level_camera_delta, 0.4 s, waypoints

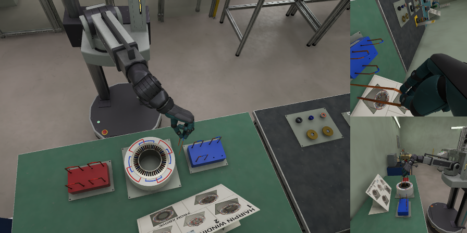R 88 765 336, 11 80 -59, 98 0 19, 0, tips 15 40 122, 23 52 120, 6 52 122, -8 28 67, -17 31 59. Base. Camera 1081, 6 88 47, 100 -7 0

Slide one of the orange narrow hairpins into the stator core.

R444519499502470500500t501517493i498491496m500492496r500500498l501500502 B500500500
